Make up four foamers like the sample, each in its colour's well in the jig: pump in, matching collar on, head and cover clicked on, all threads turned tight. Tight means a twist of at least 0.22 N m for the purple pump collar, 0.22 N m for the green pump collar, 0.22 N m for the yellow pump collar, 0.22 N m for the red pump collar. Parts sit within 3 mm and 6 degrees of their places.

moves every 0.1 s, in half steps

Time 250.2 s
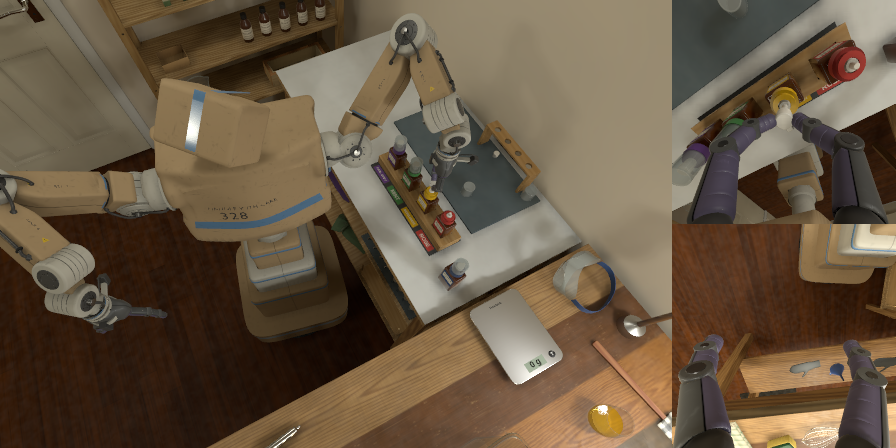C564 R367737296500600500597500526126t500426646i500574647e331648336 L567738398501600500494500400014t500516646i500485646e540654446

hold
L500500500
L500502500499502502500e515514501
L500506500e520520506
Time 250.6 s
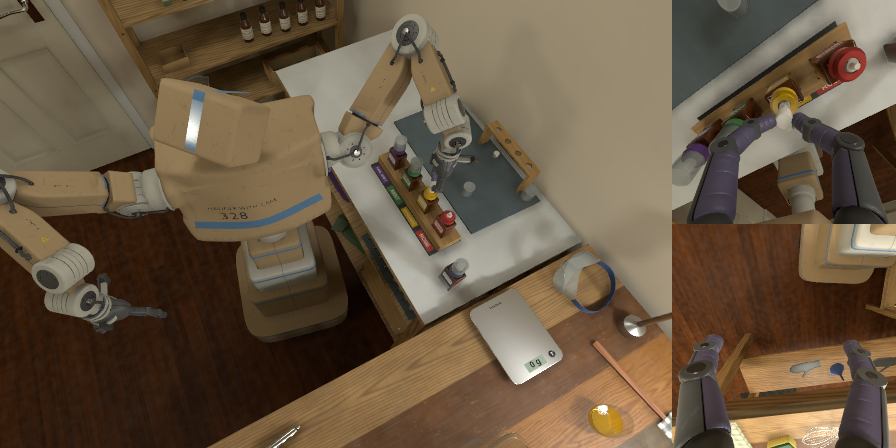C564 R367737296500600500597500526126t500426646i500574647e331648336 L567738398500600500493500400014t500516646i500485646e542654446

L500510500500502500500e520520506
L499512502e515514501
L499510502
L497506501
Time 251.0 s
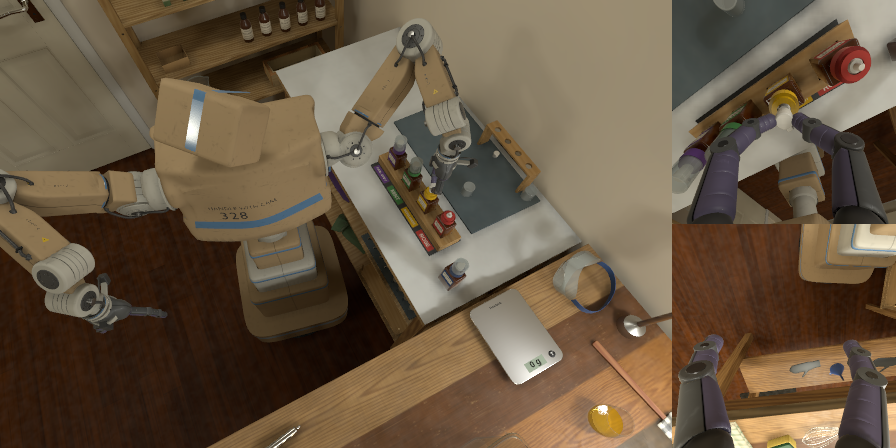C564 R367737296500600500597500526126t500426646i500574647e331647336 L567741398500600500493500400014t500516646i500485646e545658446

L497504501
hold
L499502502
hold
hold
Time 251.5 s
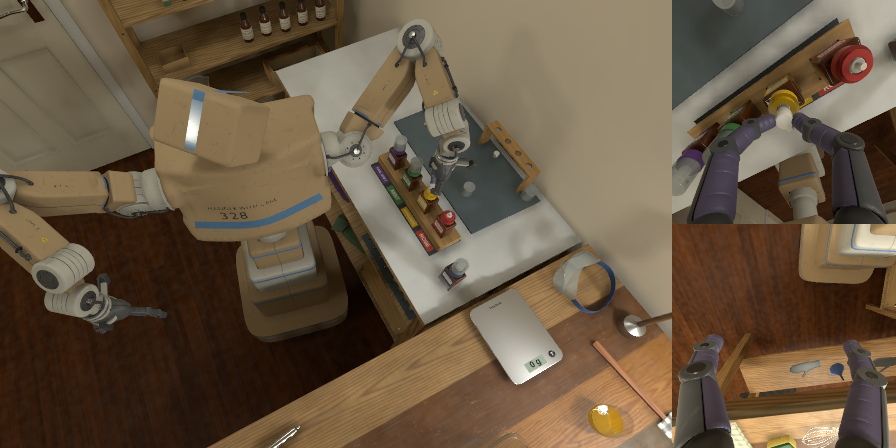C564 R367737296500600500597500526126t500426646i500574647e331647336 L567741398500600500493500400014t500516646i500485646e545658446

Lt500484493i500523489
L499502502t500476488i500534481
L499506502t500475487i500536479
L499510502
L499512502
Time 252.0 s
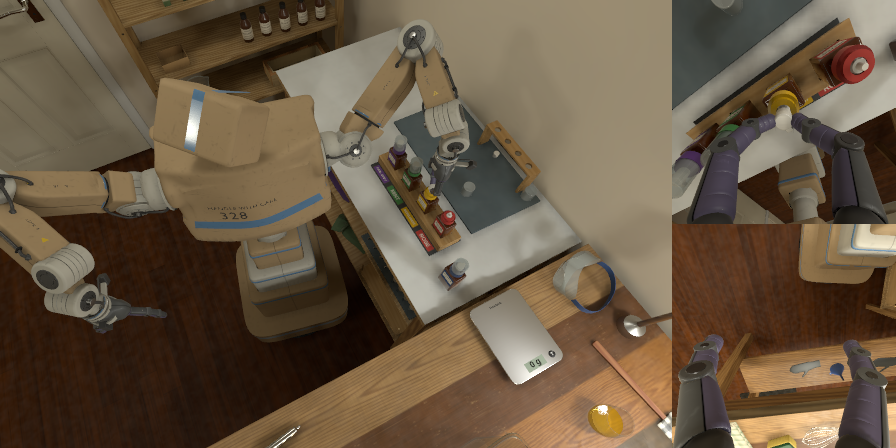C564 R366737296500600500597500526126t500426646i500574647e331647336 L567742398500600500492500400013t500515645i500485646e546658446

L499512502
L501514503
L501516503
hold
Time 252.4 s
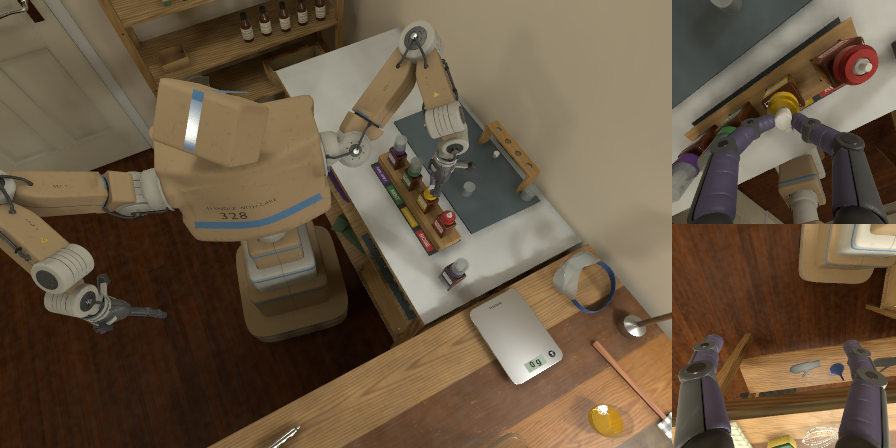C564 R366738296500600500597500526126t500426646i500574647e331647336 L567744398500600500493500400013t500514645i500485646e546659446

hold
L498502504t500482492i500528486
L500496504t500494498i500510497
L500494504t500501500i500499500
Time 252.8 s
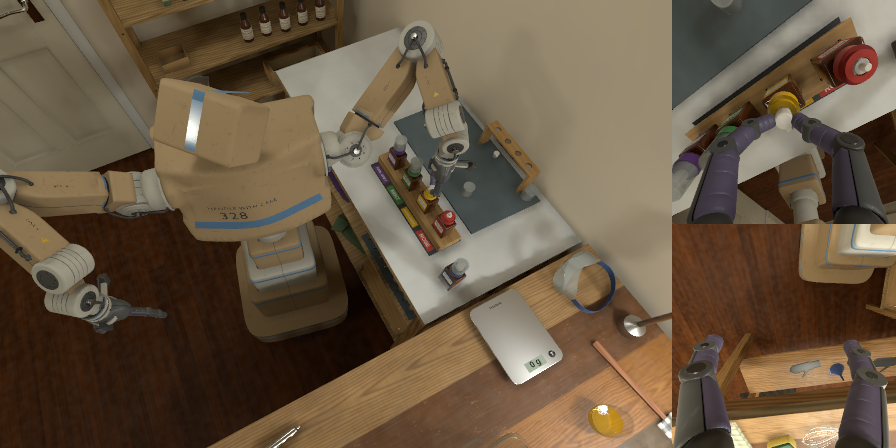C564 R367737296500600500597500526126t500426646i500574647e331648336 L567743398500600500492500400015t500516645i500484647e546659446

L499494502t500503500i500497500
L499492502t500504500i500495500
L499490502t500513500i500487500
L503476504t500511500i500489500
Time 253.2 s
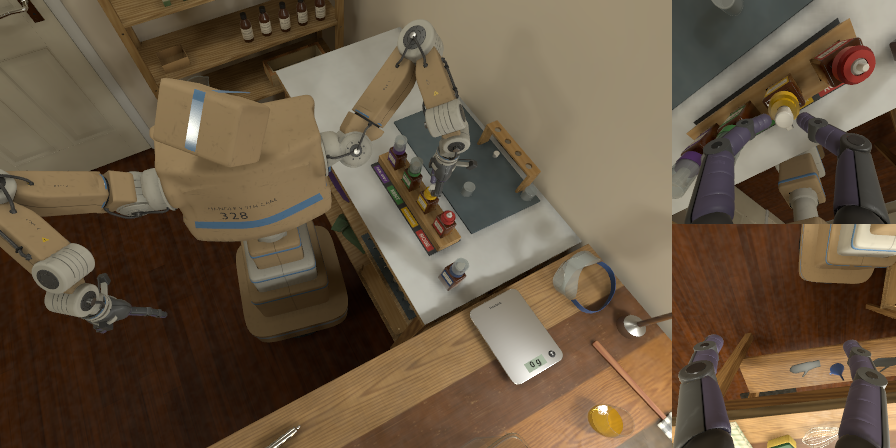C564 R367737296500600500597500526126t500426646i500574647e331647336 L567742398500600500492500400032t500525646i500476647e545658447

L515468506501498498500t500507500i500493500
L546480511505492496500
L579502517511482492500
L600522521523468483500e544488433
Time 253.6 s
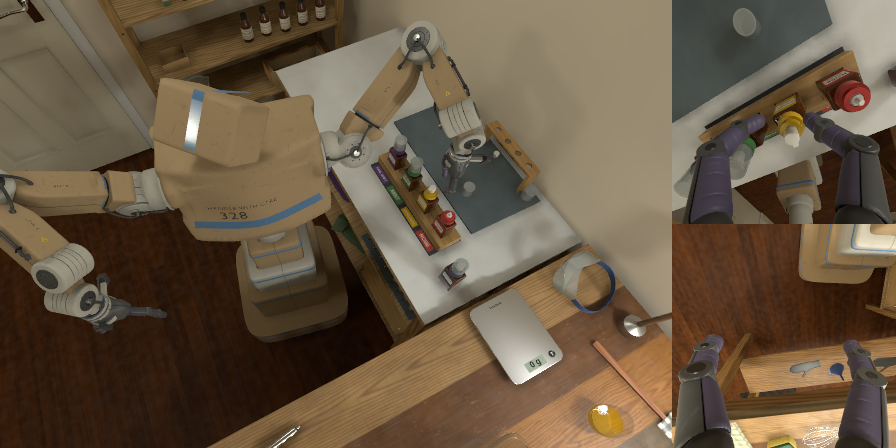C564 R366737296500600500597500526126t500426646i500574647e331647336 L579740401503600506502506400040t500529646i500472647e547656443

L610532526532456474500e549482406
L607538533533450468500e551496407
L603540545531448462500e549508411
L595542559529450457500e544518421
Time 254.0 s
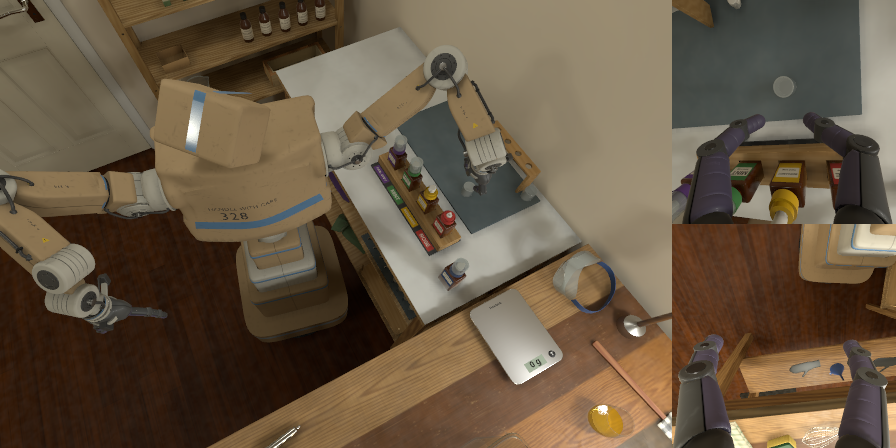C564 R367737296500600500597500526126t500426646i500574647e331648336 L601748409518593532539523411040t500529646i500472647e557655424

L588542569527454453500e545532436
L579542578526456450500e545546453
L572544587523456447500e545552449
L564550590522460446500e544564455
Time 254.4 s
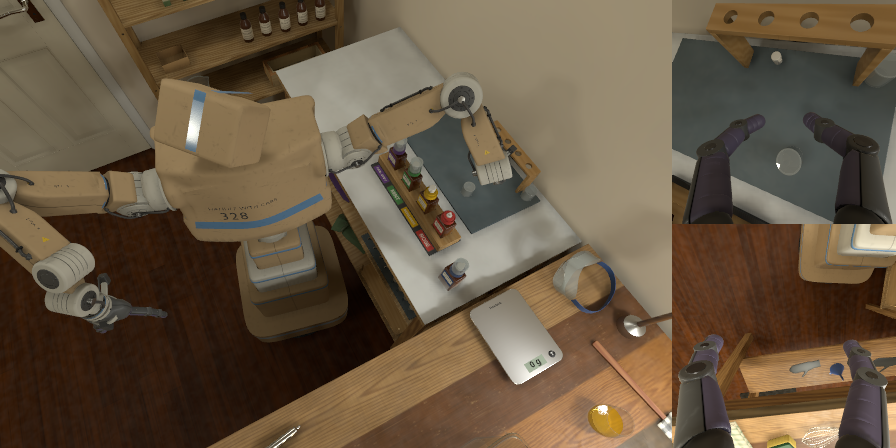C564 R367737296500600500597500526126t500426646i500574647e331648336 L618757425533576556572518433040t500529646i500472647e566663412

L561554591520464445500
L558560591515474454500
L554564591510482464500
L542554574506492480500
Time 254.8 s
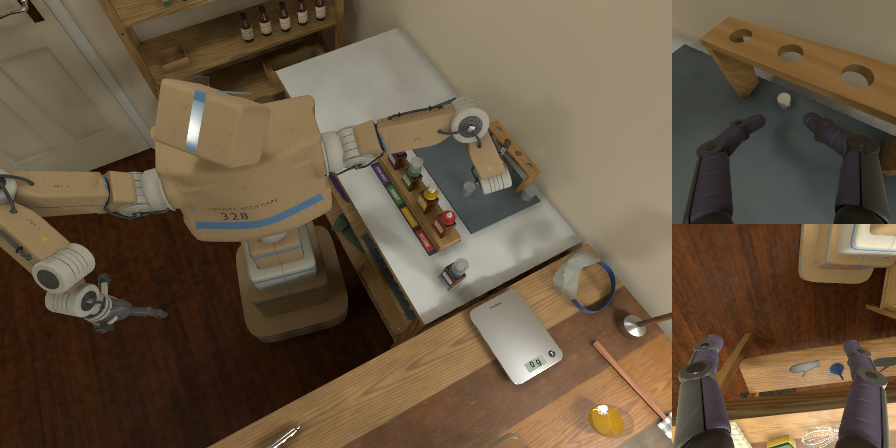C564 R367737296500600500597500526126t500426646i500574647e331648336 L631769444541560569586501448040t500529646i500472647e574681410

L529540556
L514518530
hold
hold
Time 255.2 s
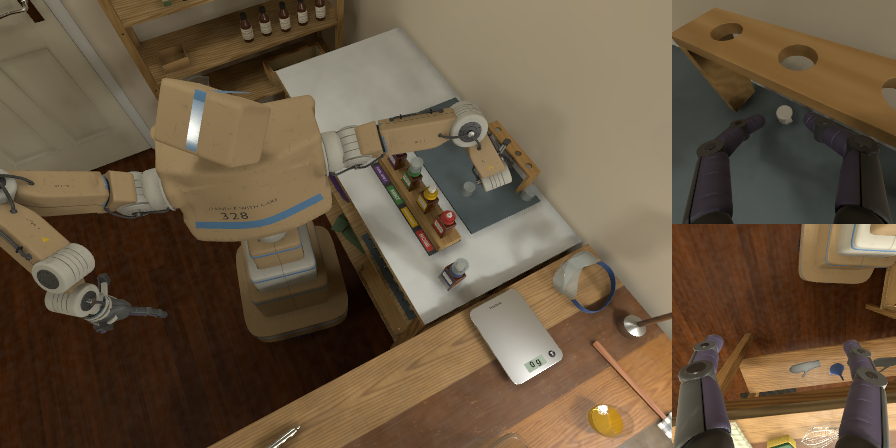C564 R367737296500600500597500526126t500426646i500574647e331648336 L634773449542559569585501448040t500529646i500472647e576688412

L497498501
L499500502t500496501i500505500
L502506510
L505512516498498499500t500496500i500505500
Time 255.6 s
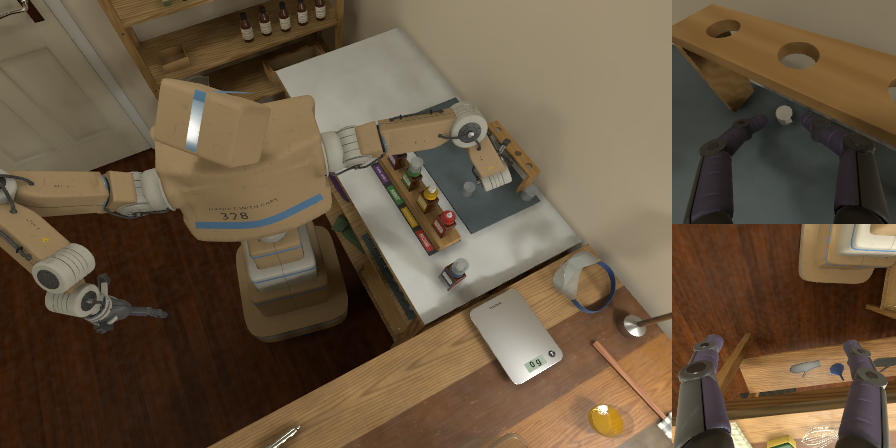C564 R367737296500600500597500526126t500426646i500574647e331648336 L634774450542559569585500448033t500525646i500476647e576689412

L508516520t500494500i500505500
L507512517t500494500i500505500
L503504511t500495500i500505500
Lt500494500i500505500
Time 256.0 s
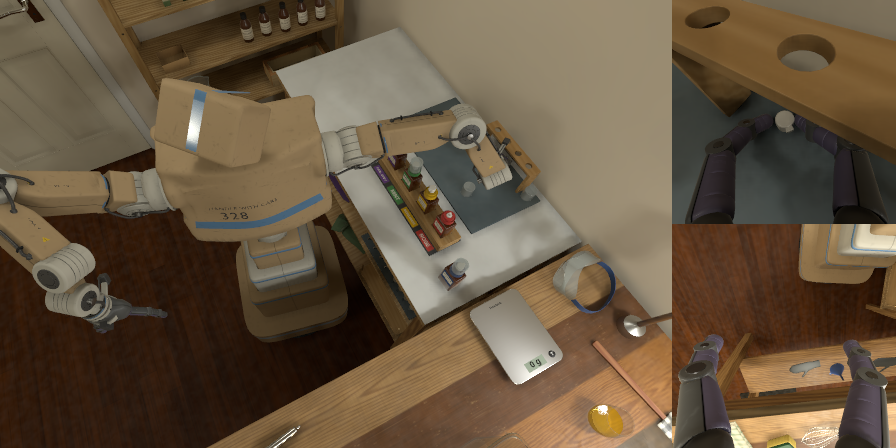C564 R367737296500600500597500526126t500426646i500574647e331648336 L636777453541559569586500449021t500519646i500481647e576692413

Lt500494500i500505500
Lt500495500i500505500
Lt500497498i500505498
L496494500t500493497i500512495
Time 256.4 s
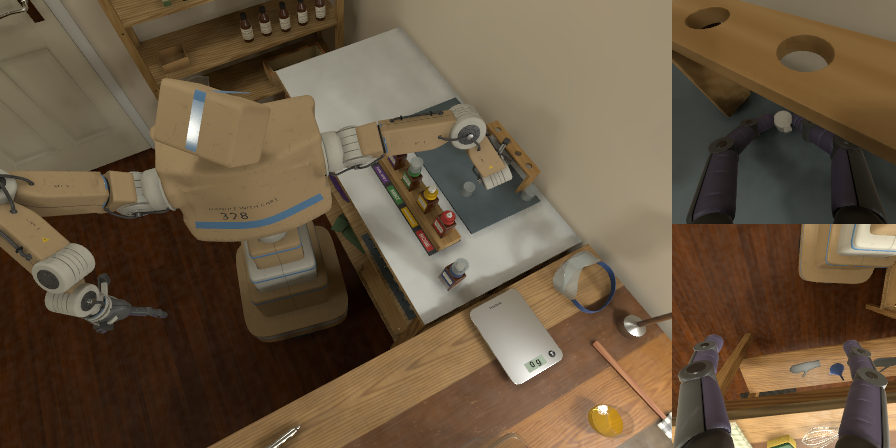C564 R367737296500600500597500525126t500426646i500574647e331648336 L636777453541559569586500449016t500516646i500483647e576692413

L488482485t500488494i500519491
L476466465t500487495i500519492
L458450442495494497500t500486494
L449438426488486498500
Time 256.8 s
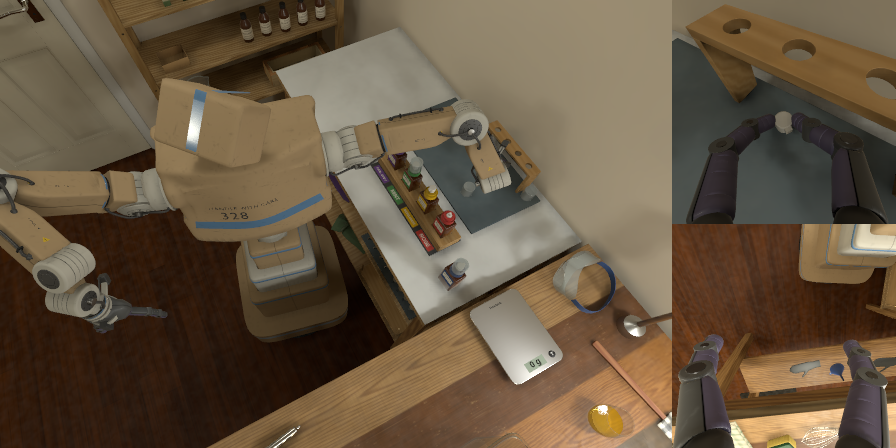C564 R367737296500600500597500526126t500426646i500574647e331648336 L630770444541560569587497451014t500515646i500484646e575686411

L447436425474466498500e483436476
L452444432461446497500t500487495e480436469
L456452438455434499500e482446466
L457454439457428500500e484458467
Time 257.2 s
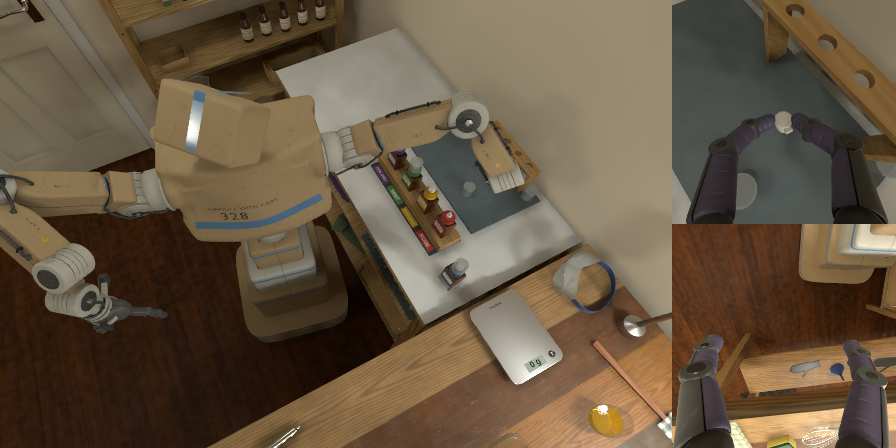C564 R367737296500600500597500526126t500426646i500574647e331647336 L620760429517577561598487488014t500515646i500484646e571673406

L455458440461424502500e487472464
L454460442466422505500e491486461
L455462440471420507500e496498452
L455464440477418510500e501512451
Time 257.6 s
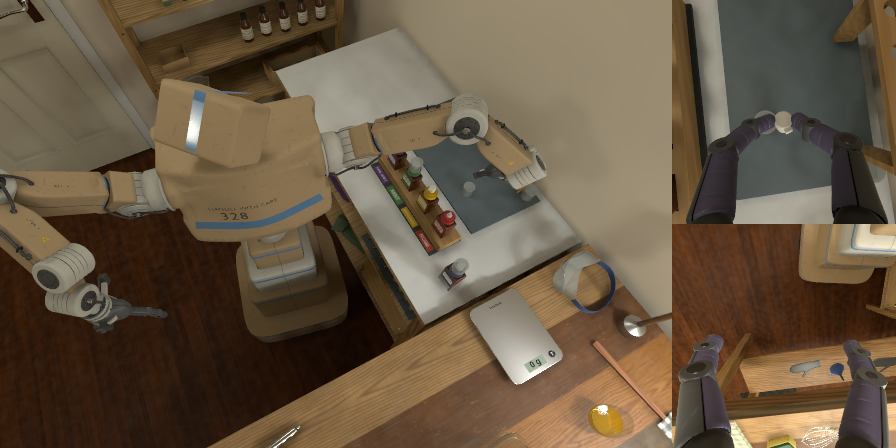C564 R367737296500600500597500526126t500426646i500574647e331648336 L610753417486589543590493543014t500515646i500484646e569668399

L452466441481418515500e506522446
L452466441486418518500e506532446
L452466441491418522500
L452470441493418526500
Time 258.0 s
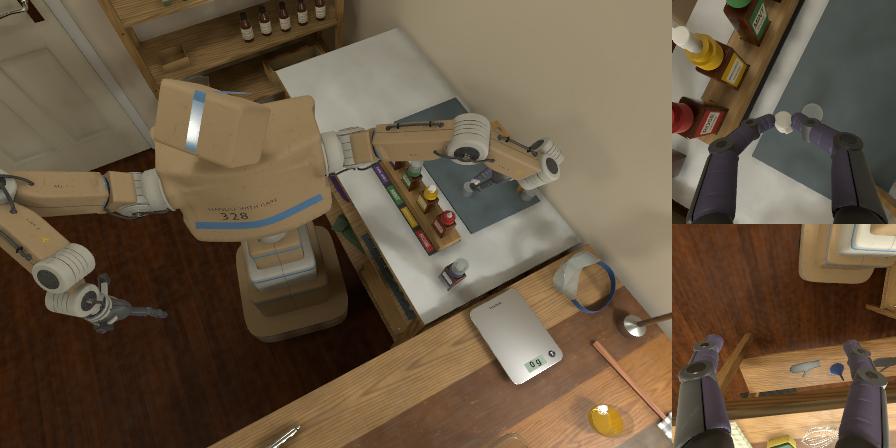C564 R367737296500600500597500526126t500426646i500574647e331648336 L600746404456588519551508586014t500515646i500484646e570674389

L453470444498420530500e507524488
L452470445503424533500e504504509
L448470444508426540500e505498521
L447472441509428543500e506498528
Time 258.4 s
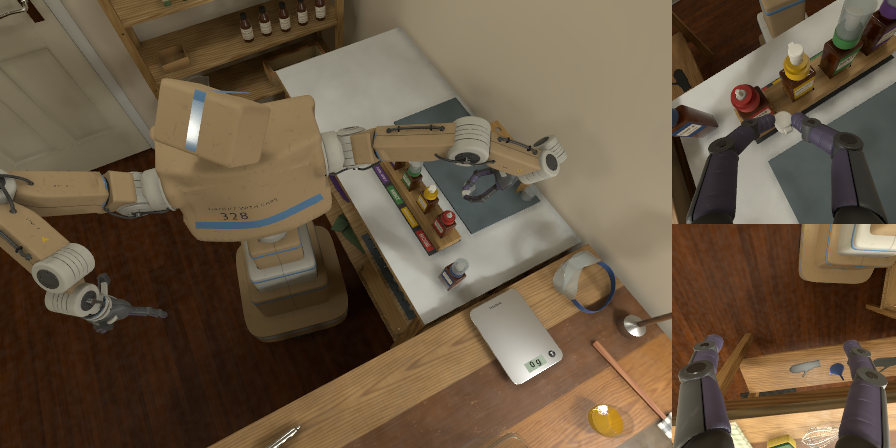C564 R367737296500600500597500526126t500426646i500574647e331647336 L590741391433574492499510600014t500515646i500484646e571676388

L445474437510440541500e502490530
L443476436508452536500e498482530
L454486449506472523500e498484526
L468498465e500492522
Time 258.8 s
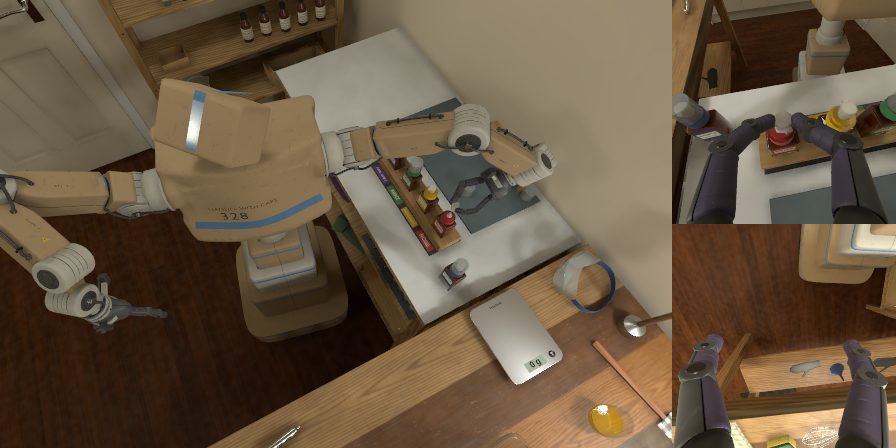C564 R367737296500600500597500526126t500426646i500574647e331648336 L580737379424560475470500595014t500515646i500484646e571672394

L483504484e501498512
L494500495500498500500e501500507
Le502502501
hold
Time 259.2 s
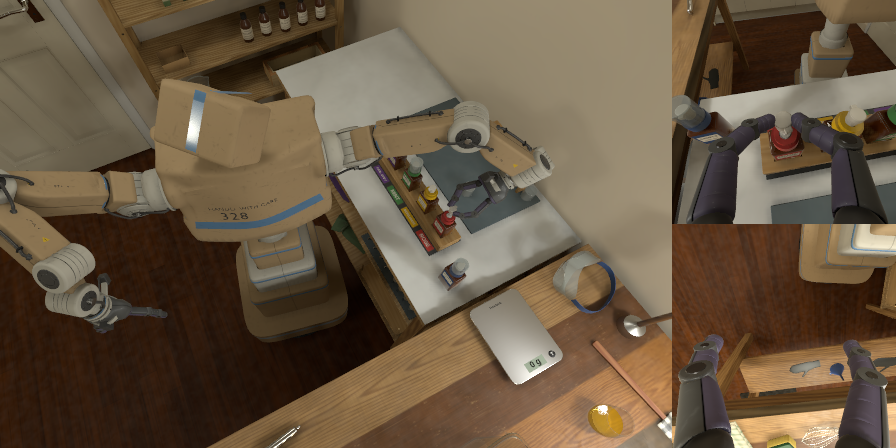C564 R367737296500600500597500526126t500426646i500574647e331648336 L579738377424559475469500595014t500515646i500484646e571672396

hold
L498500504
L497504505
L497508505e503504511
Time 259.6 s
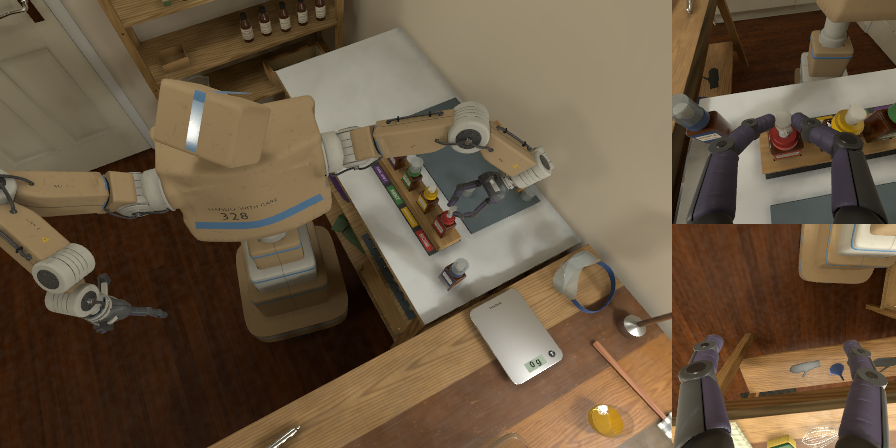C564 R367737296500600500597500526126t500426646i500574647e331648336 L579739378424559475469500595014t500515646i500484646e571672396

L498512504e504506514
L497512501e504508509
L497510501e503508504
L497506501
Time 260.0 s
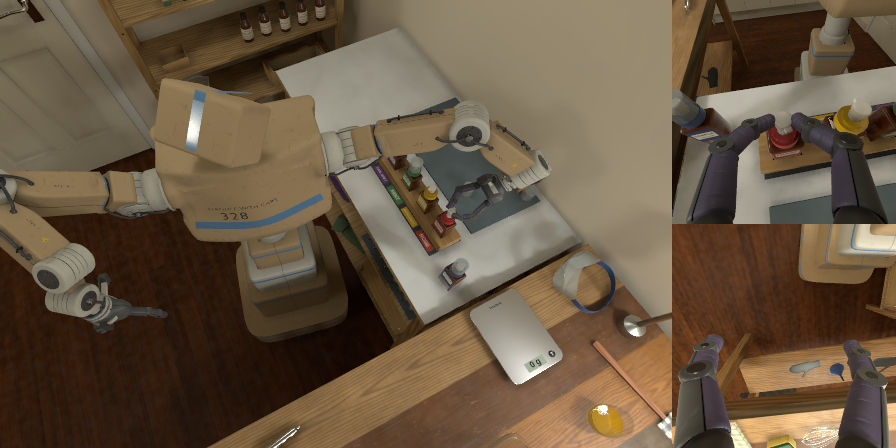C564 R367737296500600500597500526126t500426646i500574647e331648336 L579742378423559475469500595014t500515646i500484646e572674398

L496504503
hold
hold
hold
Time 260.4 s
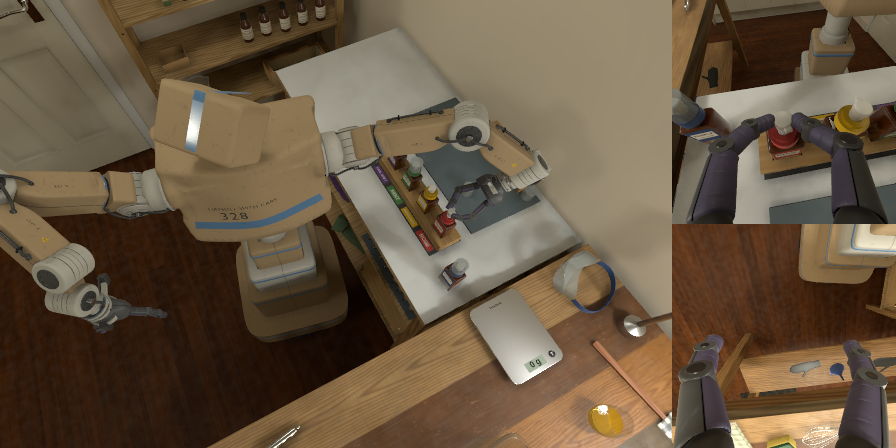C564 R367737296500600500597500526126t500426646i500574647e331648336 L579742378423559474469500595014t500515646i500484646e572674399

L499502502t500481491i500528487
Lt500476487i500534481
L498506504t500475487i500535481
L496508503
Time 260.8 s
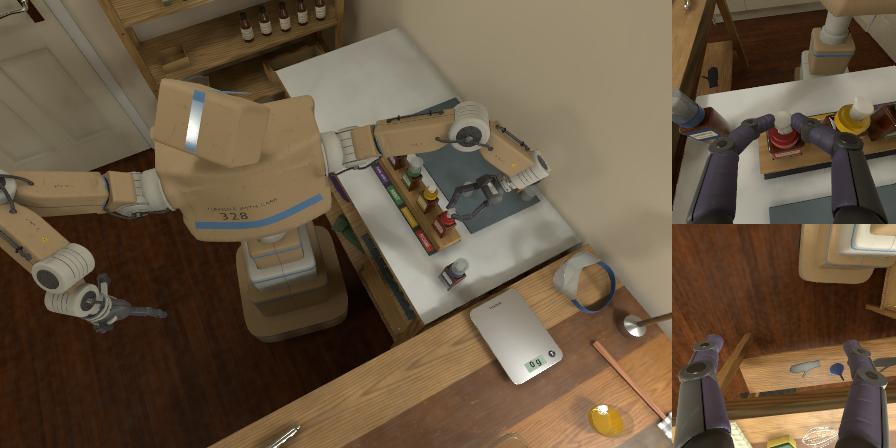C564 R367737296500600500597500526126t500426646i500574647e331648336 L579743378423559474468500595013t500514645i500484646e572674399

L496510503
L499510502
L499510502
L498512504
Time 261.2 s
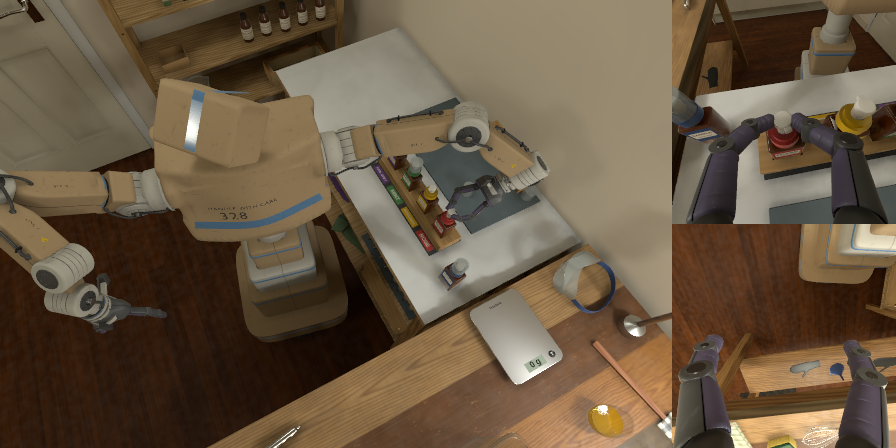C564 R366737296500600500597500526126t500426646i500574647e331648336 L579743378423559474468500595013t500514645i500484646e572675399

hold
hold
hold
L499512502
L499514502
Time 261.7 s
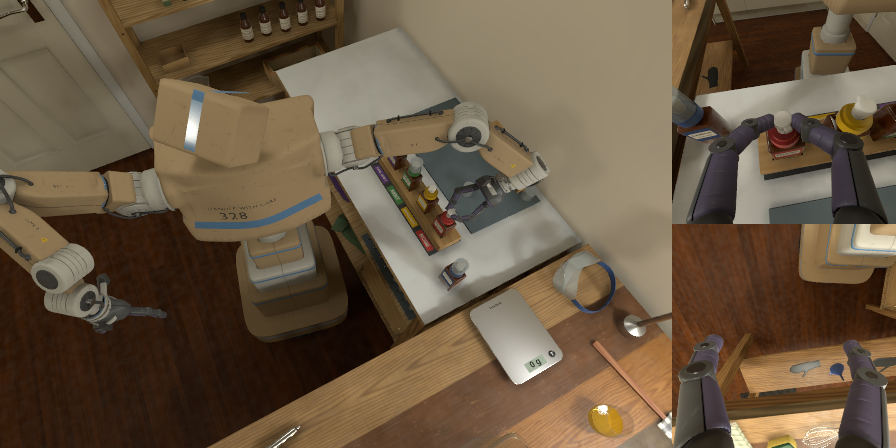C564 R366738296500600500597500526126t500426646i500574647e331648336 L579744378424559474469500595013t500514645i500484646e572675399

hold
L498508504
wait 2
L500502500t500482491i500528486
L500496500t500494498i500510497
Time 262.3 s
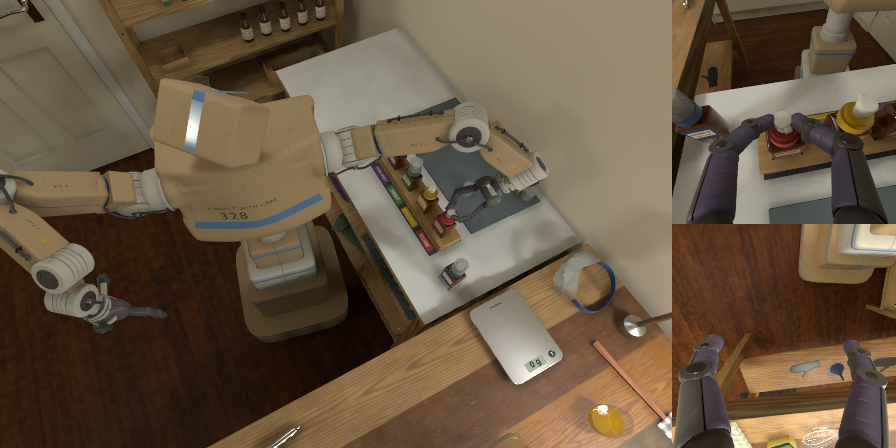C564 R366737296500600500597500526126t500426646i500574647e331648336 L579744378424559474468500595013t500514645i500484646e573676399

L500494500t500501500i500499500
L497494501t500503500i500497500
L497492501t500504500i500495500
L496488503t500511500i500489500
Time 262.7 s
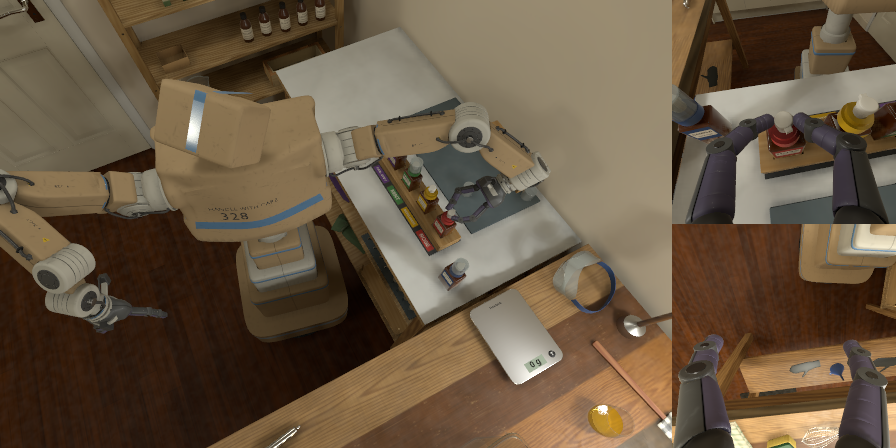C564 R367737296500600500597500526126t500426646i500574647e331648336 L579744377424559475469500595020t500518646i500481646e572675399

L496468503i500491500
L497450501497504496500i500494500e486464502
L496450500484518483500t500502500e478450516
L495466502468534467500
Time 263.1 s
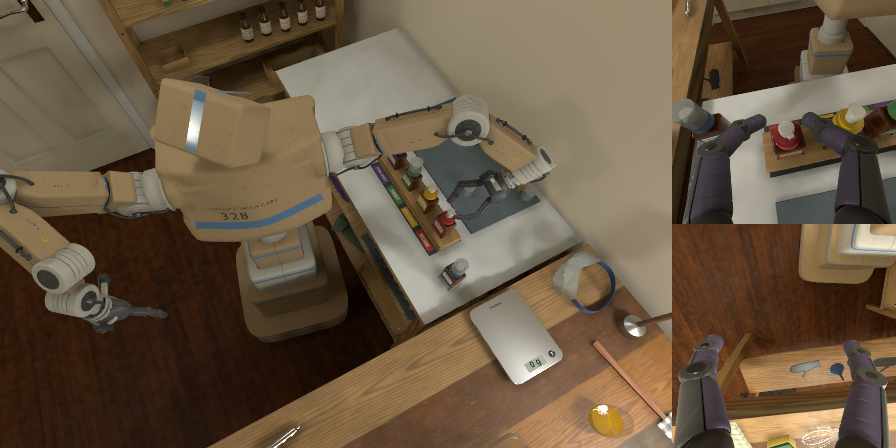C564 R367737296500600500597500526126t500426646i500574647e331647336 L579736377425562476474506596038t500528646i500473646e569668400

L494476503456552454500
L495478502451566447500
L494478499451574443500
L494478499454580442500
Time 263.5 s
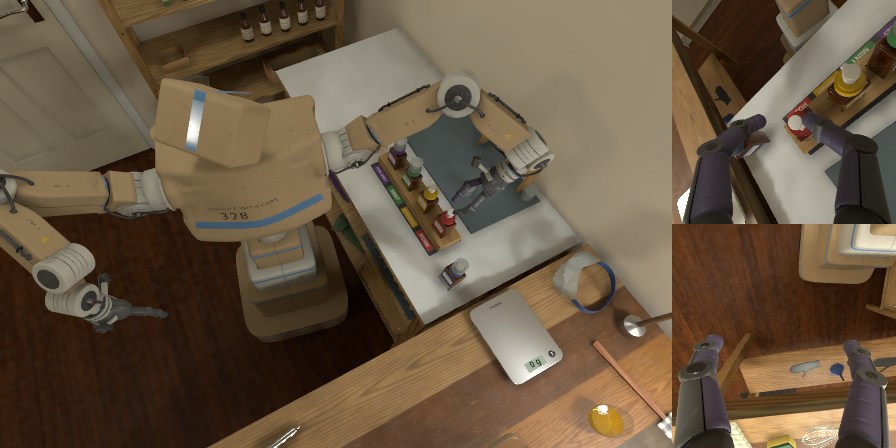C564 R367737296500600500597500526126t500426646i500574647e331647336 L579733377441579481524539589038t500528646i500473646e562656410

L491478500461584446500
L490482502466588448500e450454526
L491494500473590452500e465474529
L491504500478594452500e480492537
